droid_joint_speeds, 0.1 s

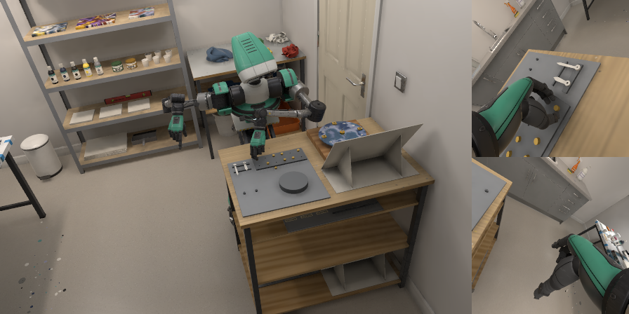R joints 118 106 -71 121 83 -90 32, 400 -475 177, -1 0 -100, 94 -35 0, 70, tips 15 -12 123, 16 102 125, 6 44 74, -10 40 66, -22 39 60. L joints 93 15 -74 106 53 -85 56, 483 -110 47, 0 1 -100, -87 50 1, 25, tips 16 -26 125, 23 -66 125, 6 -66 125, -10 -40 66, -22 -39 60. Torso joints 159. Base. Camera 2097 -416 1246, -80 10 -59, 21 97 -12

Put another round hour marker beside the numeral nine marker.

[0.00, 0.00, 0.00, 0.00, 0.00, 0.00, 0.00, 0.27, 0.000, 0.000, 0.000, 0.000, 0.000, 0.000, 0.000, 0.000, 0.000, 0.000, 0.000, 0.000, 0.000, 0.000, 0.000, -0.03, 0.01, -0.02, 0.01, -0.04, 0.03, 0.01, 0.74, 0.000, 0.000, 0.000, 0.000, 0.000, 0.000, 0.000, 0.000, 0.000, 0.000, 0.000, 0.000, 0.000, 0.000, 0.000, 0.000, 0.000, 0.000, 0.00]
